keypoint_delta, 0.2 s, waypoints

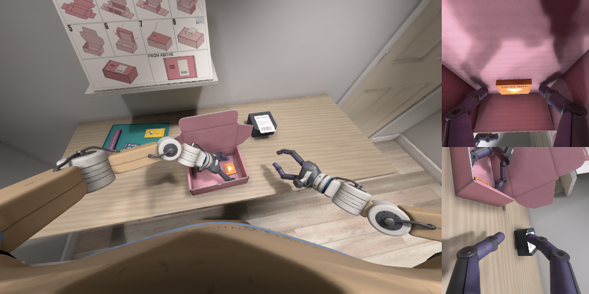R 224 507 281, -57 38 73, 12 -84 53, 36, tips 0 -27 146, 0 26 146. L 39 613 295, 64 75 16, -24 0 97, 89, tips 0 49 146, 0 -56 146. Base. Head 0 56. Camera 1471, 0 83 56, 100 0 0

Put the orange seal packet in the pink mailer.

R500500500500500500500500500t500500500i500500500 L500494500501501494498501506t500499500i500505500 B500500500
